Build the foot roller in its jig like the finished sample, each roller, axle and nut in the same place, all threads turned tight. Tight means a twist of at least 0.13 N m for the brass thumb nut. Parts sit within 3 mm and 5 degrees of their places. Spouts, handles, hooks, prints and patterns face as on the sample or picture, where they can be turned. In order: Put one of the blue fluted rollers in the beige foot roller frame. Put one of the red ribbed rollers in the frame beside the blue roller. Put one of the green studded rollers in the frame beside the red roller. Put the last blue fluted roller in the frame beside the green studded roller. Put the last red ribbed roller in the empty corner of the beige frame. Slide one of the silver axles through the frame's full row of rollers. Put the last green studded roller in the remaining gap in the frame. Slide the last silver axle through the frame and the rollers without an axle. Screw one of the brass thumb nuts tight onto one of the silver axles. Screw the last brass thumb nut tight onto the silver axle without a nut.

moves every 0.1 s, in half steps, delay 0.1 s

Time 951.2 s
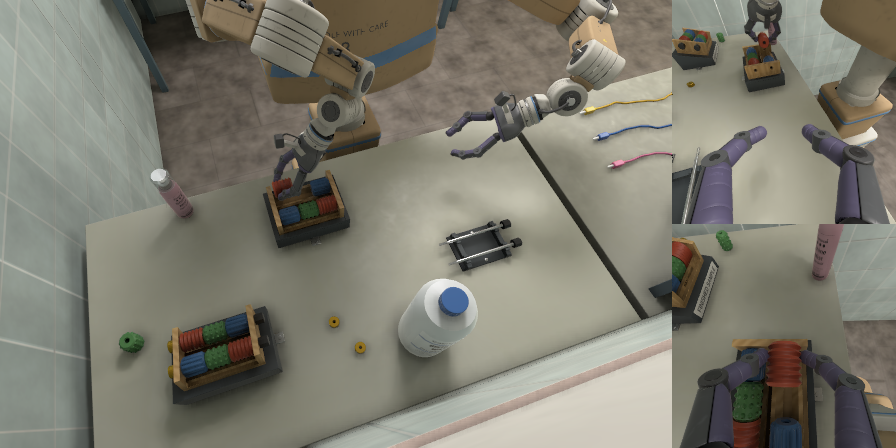C564 R463691369443577471469513594034t500475646i500526646e478592372 L565680393416554494493500600041t500529646i500472647e636642451

R496528501
R497526501
R496522501
R494518500
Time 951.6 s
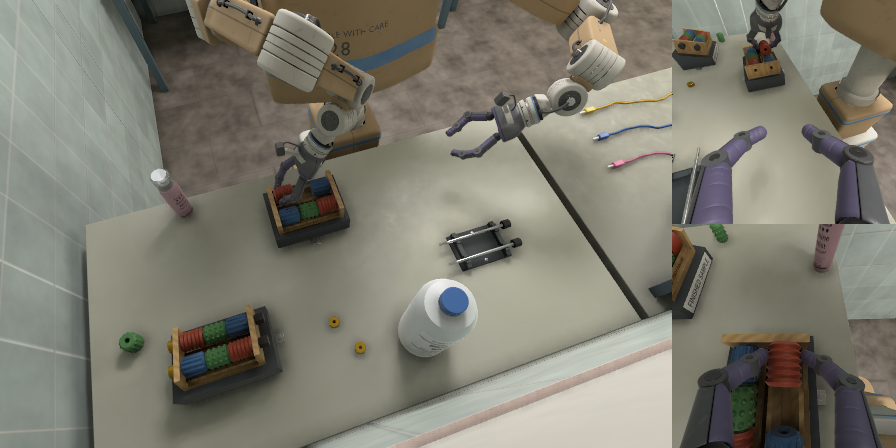C564 R463697368443577471469512594034t500475646i500526646e480598371 L565680393416554494493500600041t500529646i500472647e636642451

R494512500
R496508501
R496504501
R497502501t500509498i500487497
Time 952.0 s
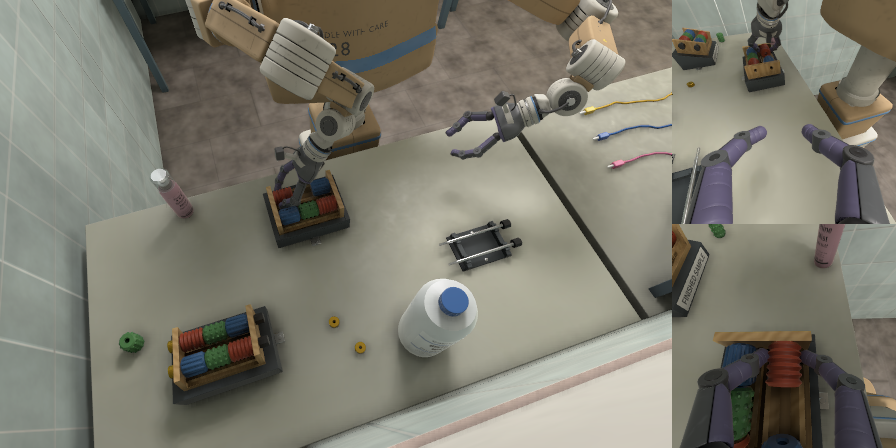C564 R462700368443577471469513594034t500475646i500526646e480601370 L565680393416554494493500600041t500529646i500472647e636642451

Rt500503499i500496499
Rt500499500i500501500
Rt500497500i500502500
hold
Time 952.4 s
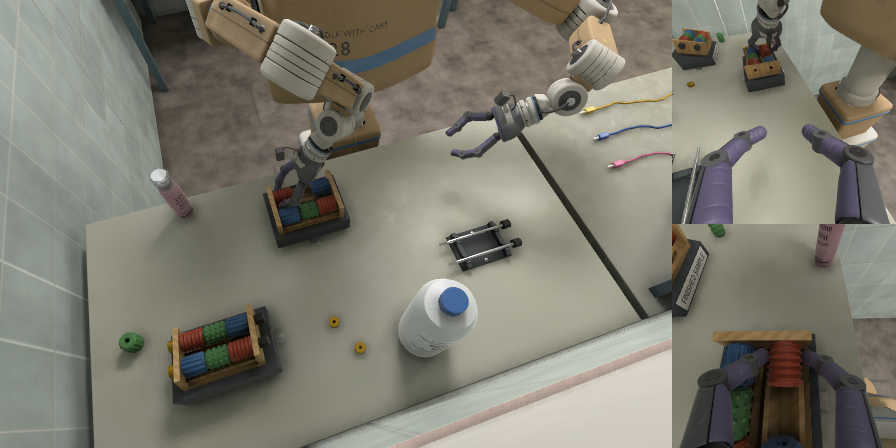C564 R462700368444577471469513594036t500475646i500528647e481602370 L565680393416554494493500600041t500529646i500472647e636642451

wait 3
Rt500497501
hold
hold
R496492501t500497500 L501498498496504499500t500498500i500503499
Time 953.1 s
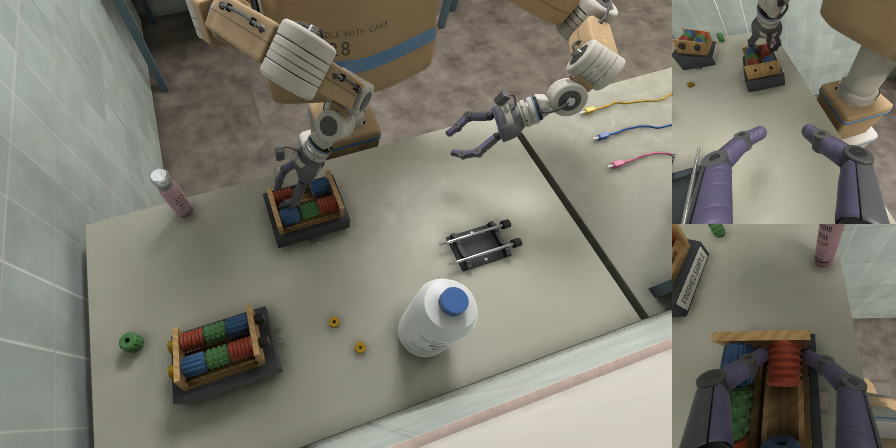C564 R462700368444577471469513594038t500473646i500528647e481601370 L565680393416554494493500600041t500529646i500472647e636642451

R496482501t500497500 L504496493490512499500t500495499i500509498e500484481
R494466498499500497500 L511496485482520496500t500498500i500503500e500470468
R491456495497504495500t500494500i500505500 L517496478477526495500t500495499i500508498e497458457
R478450485496512492500t500493500i500508500 L521498473471534493500t500500501i500497501e490448444
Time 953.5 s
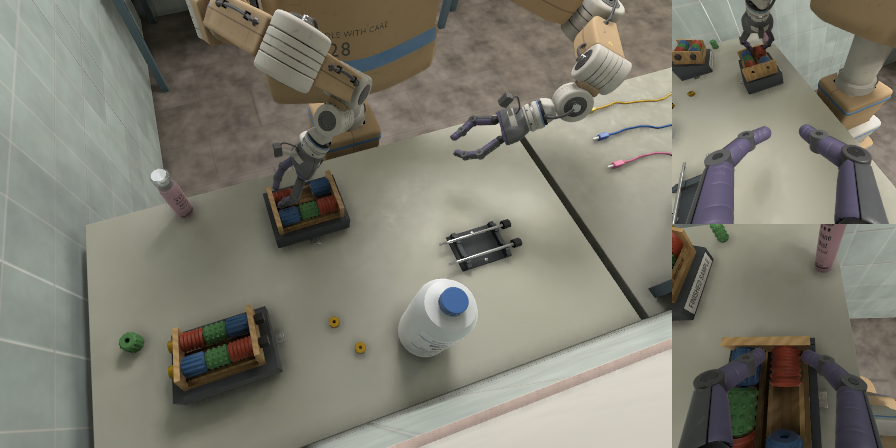C564 R462694367445578471470514594043t500470646i500529647e477595370 L568680390417556499507512599032t500526645i500477646e636636445

R462446469492518485500e430432488 L527498469467538492500e484440436
R446452452488526477500e400432483 L528498465464540493500e477432434
R433460441484534472500e373446479 L527498467463542492500e470430436
R423470432482540469500t500499500e353464481 L529498467463542490500e462440435
